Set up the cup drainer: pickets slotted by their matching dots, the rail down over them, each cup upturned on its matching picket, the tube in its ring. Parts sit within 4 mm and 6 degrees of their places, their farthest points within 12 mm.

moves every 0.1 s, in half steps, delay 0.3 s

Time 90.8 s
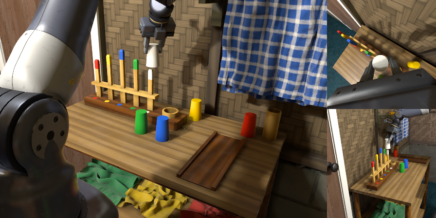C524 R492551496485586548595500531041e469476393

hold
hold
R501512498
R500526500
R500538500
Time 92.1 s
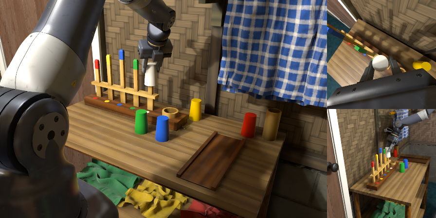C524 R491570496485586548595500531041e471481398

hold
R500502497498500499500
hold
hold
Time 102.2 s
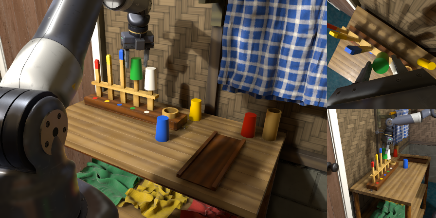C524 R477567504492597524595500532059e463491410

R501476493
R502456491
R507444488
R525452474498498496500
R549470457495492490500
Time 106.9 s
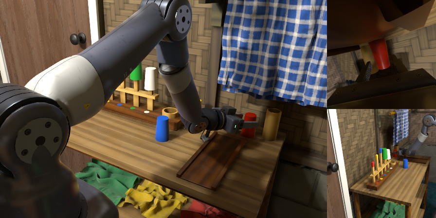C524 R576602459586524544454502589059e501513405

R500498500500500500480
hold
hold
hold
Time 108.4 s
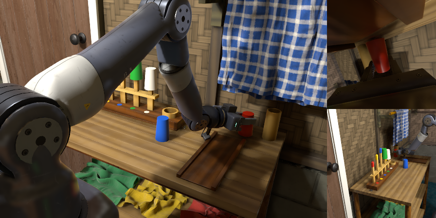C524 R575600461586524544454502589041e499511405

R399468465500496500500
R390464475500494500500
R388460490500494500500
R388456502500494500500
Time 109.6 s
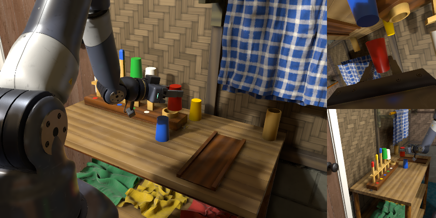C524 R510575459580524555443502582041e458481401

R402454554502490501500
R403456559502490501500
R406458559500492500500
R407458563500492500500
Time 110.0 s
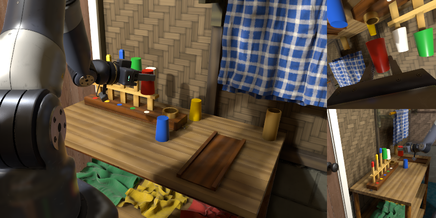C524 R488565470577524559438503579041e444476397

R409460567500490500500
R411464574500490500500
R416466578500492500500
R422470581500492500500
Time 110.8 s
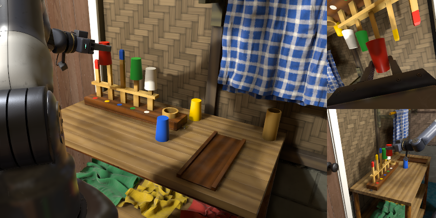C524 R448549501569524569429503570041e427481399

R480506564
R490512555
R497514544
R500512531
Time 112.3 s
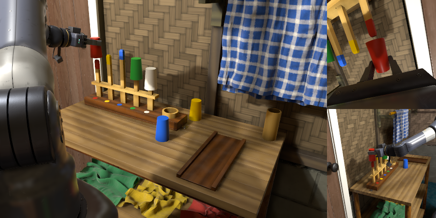C524 R435550531566523571426503567041e421504415

R501522498
R501538498
R503546497
R501552496
R500556497
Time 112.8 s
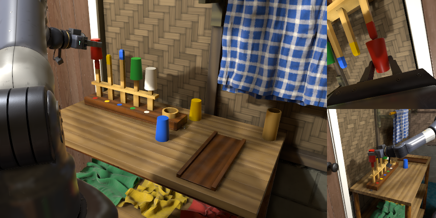C524 R435553531566523571426502567041e421505415

R500552497
R500540497
R501528496
R501516498
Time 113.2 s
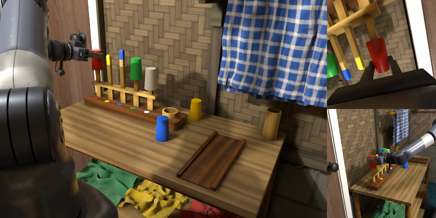C524 R435565531566523571426503567041e420511418

R503508497
hold
R500500497499500502500
hold
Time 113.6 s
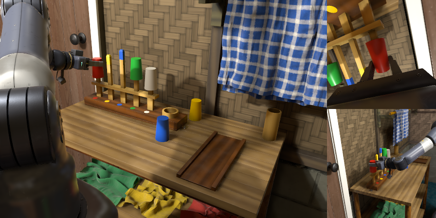C524 R435572531566523571426503567041e419515420

hold
R503500497500500500518
hold
hold
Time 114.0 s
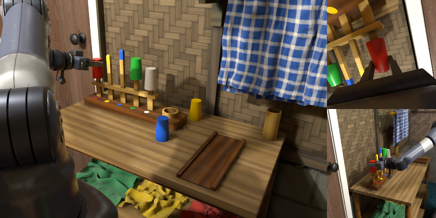C524 R435572531566523571426502567041e419515420

hold
R500498497
hold
hold
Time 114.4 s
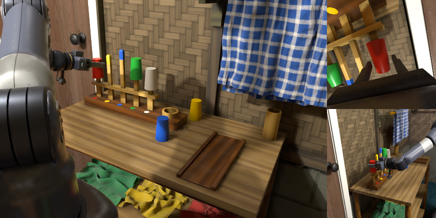C524 R436572531566523571426502567059e419515420

hold
R495498490
R487498481
R473496467
R463496451
R469496432503502503500
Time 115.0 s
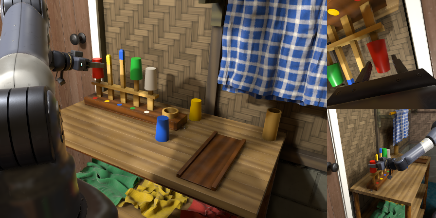C524 R435572530566524571426502567059e419515419

R484498416506506505500
R510498401514514512500
R530500390523524519500
R547502385535534530500
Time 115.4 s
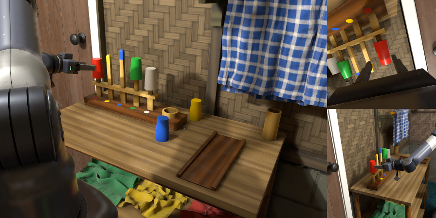C524 R428572518566523571427500568059e415508415

R557502389543542536500
R566504391549548541500
R569506396552552544500
R574506403551552545500
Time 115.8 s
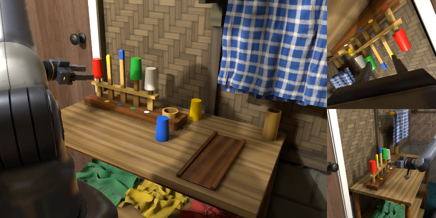C524 R435573494576522562444474578059e414497408

R580508411549552544500
R590510421552552544500
R594514432552552544500
R599514448551550545500
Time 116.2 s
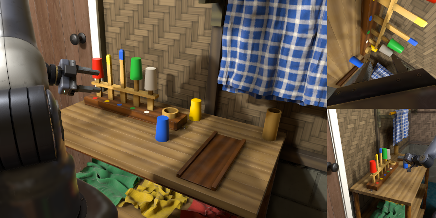C524 R449574473587529541488433573059e417490403

R603514464549550544500
R605514481550550543500
R605516497552550544500
R600516511550548543500
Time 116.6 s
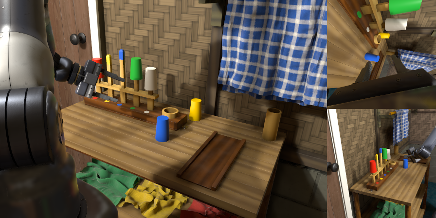C524 R470577459586546522536415538059e429481400

R597516524550548543500
R595516536550548543500
R593516545550548543500
R591516553550548543500
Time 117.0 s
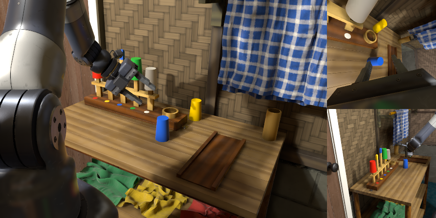C524 R492581460574566512567428485059e445477398

R588516561549546541500
R582518564543538536500
R576516564535532530500
R568516560524522521500
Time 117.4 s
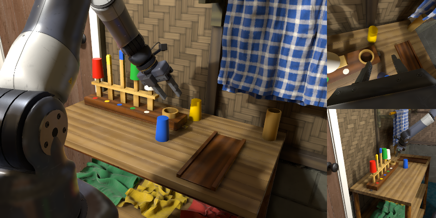C524 R512584471555582517570466437059e461480399

R557518553515514513500
R544520547509506508500
R533520541506502502500
R521516528
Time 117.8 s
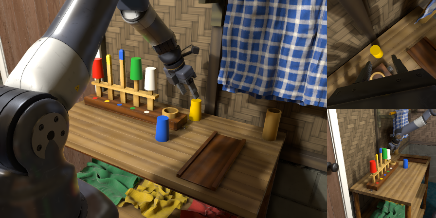C524 R529588485543587526557496418059e474489404

R510512516
R502506507500500500500
R500500500
hold
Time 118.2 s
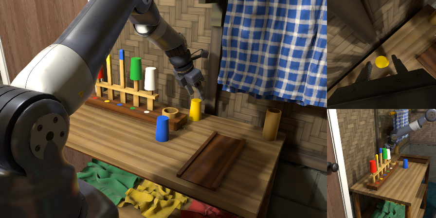C524 R536592493542587528555500417059e480499410

hold
R498512499
R498528499
R498538499
R498538499
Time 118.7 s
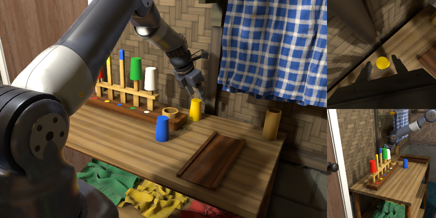C524 R536593493542587527555500417059e480501411

R500530497
R501520498
R501508498
hold
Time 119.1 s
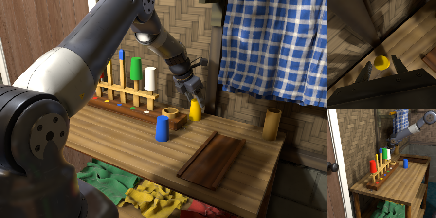C524 R536601493542587527555500417059e481505413

hold
R500498497501500498480
hold
hold
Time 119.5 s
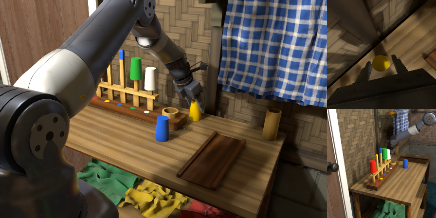C524 R536603494542587527555500417059e481507413

hold
hold
hold
hold
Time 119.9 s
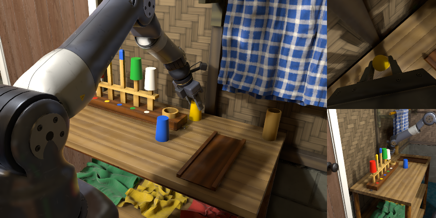C524 R536604493542586528555500417041e481506413

hold
R500490497
R501478498
R500458500
R497440500
R492422501500496500500
R485410503499494502500
R472404505499490502500
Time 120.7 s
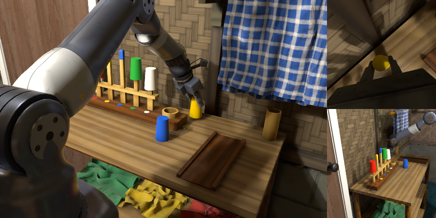C524 R536600494542586528555500417041e480504412

R460398511500486500500
R446400515500484500500
R434406520500484500500
R425414523500484500500
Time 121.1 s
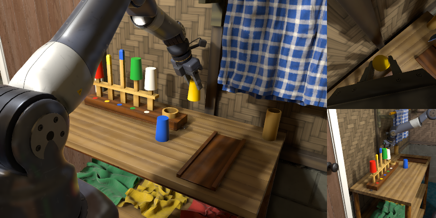C524 R532580495540587529559500419041e477494407

R417420527500482500500
R413428529500482500500
R409436531502484501500
R403440531502482501500
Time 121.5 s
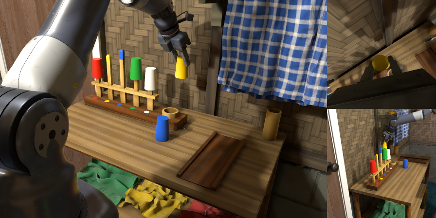C524 R518560499537587534568500427041e469486403

R402444533500482500500
R401448534500482500500
R399456536500482500500
R399464533500484500500
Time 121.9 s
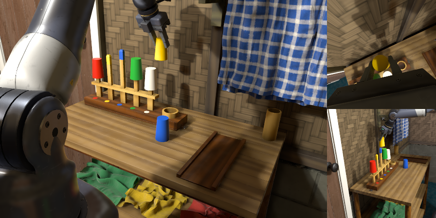C524 R498546507532586539578500437041e461483402

R398472531500484500500
R407488526502488501500
R415506520502490501500
R429518513
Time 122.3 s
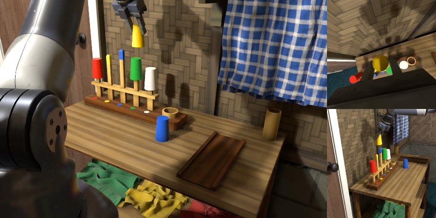C524 R476536515527587542585499448041e452485406

R441526508500496500500
R456530502
R467532501
R479522500
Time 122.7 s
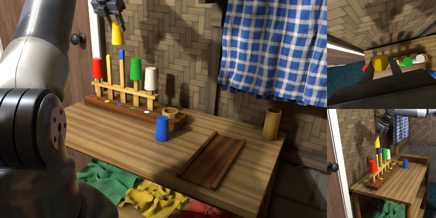C524 R457537521523586544589500454041e445490410

R488514498
R495506496
hold
hold
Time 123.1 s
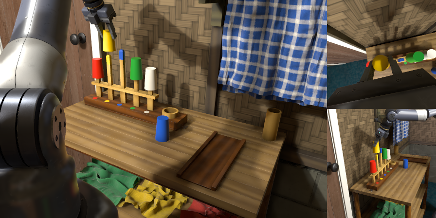C524 R449543522523587544589499455041e441491411

R501508498
R501520498502500501500
R503536497
R501544496
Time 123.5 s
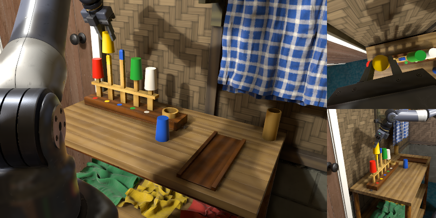C524 R449545522523587545589499455041e441491411

R500554497
R500558497
R501552496
R501540496
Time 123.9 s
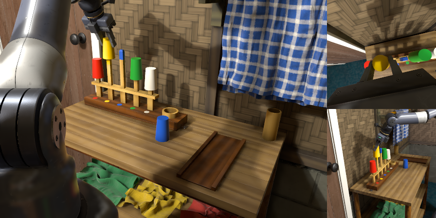C524 R449552522522586545589500455041e441492411

R500528497
R500518497
hold
hold
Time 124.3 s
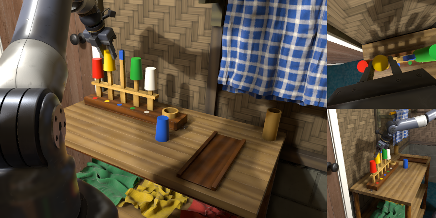C524 R449564522522586545589500455041e441494413

R501500498500500500518
hold
hold
hold
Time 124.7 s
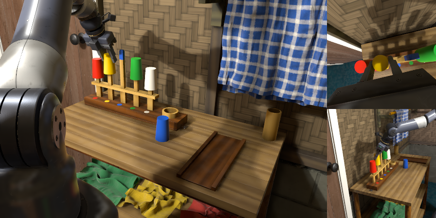C524 R449566522522586545589500455041e441494413

hold
hold
R500496497
R500488494
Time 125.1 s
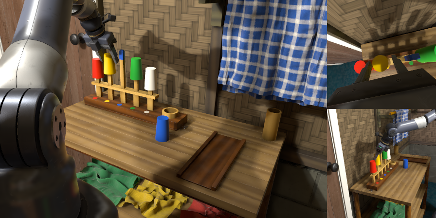C524 R449566522523586545589500455059e441495414

R499476492
R495458488
R495442481500498500500
R504440464497494497500
R518448445491488495500
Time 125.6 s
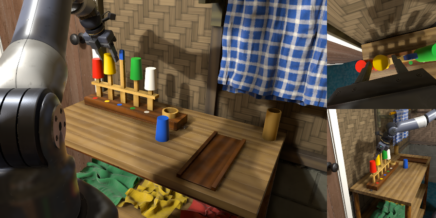C524 R449564521523586545589500455059e441493413

R532470428478476492500
R547492417467460490500
R556512411458444491500
R558522413457434495500
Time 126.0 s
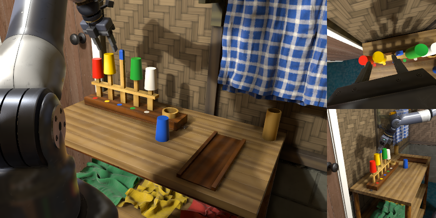C524 R449553514522587543591497460059e442485406

R560532420459430502500
R562538424462426507500
R561544431470424514500
R563548435476422522500
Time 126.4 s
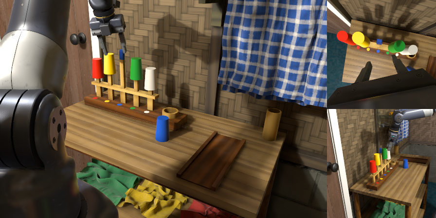C524 R460554496514596525599485500059e449478399

R562550439485424527500
R559550442493424530500
R556552445503424534500
R555554447512426536500
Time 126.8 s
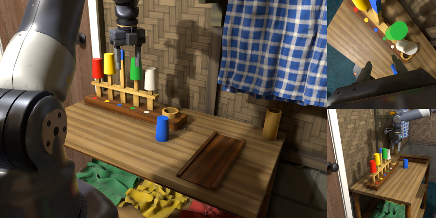C524 R473564480496600505583501556059e459479399

R552550447517432535500
R552550447523438535500
R548548449524450528500
R543544452522464521500
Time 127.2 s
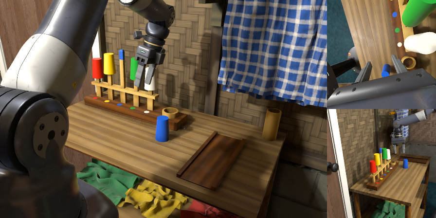C524 R486576469471596496538515591059e473484400

R536540457514480512500
R531538463506490505500
R521528476503496503500
R512518486
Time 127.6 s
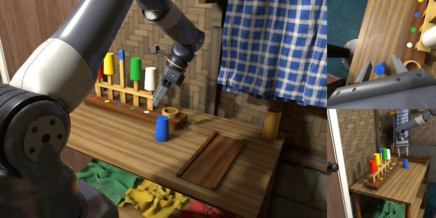C524 R496586458452588497499503600059e485490400

R504508493
hold
hold
hold
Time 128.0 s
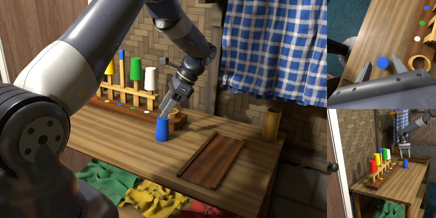C524 R501593453450586498495500600059e490493399

hold
hold
hold
R498498499
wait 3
R500512497501498498500
R500528497
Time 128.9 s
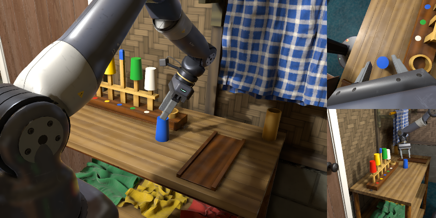C524 R501593452450587497495500600059e490493399

R498538499
R498538499
R500530497
R500520497
R500510497
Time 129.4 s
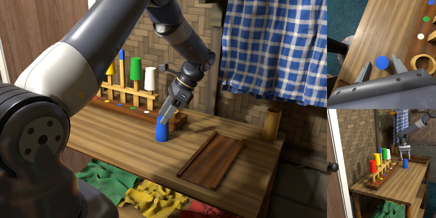C524 R501599452451587497494500600059e491495400

hold
hold
R500498500500500500480
hold
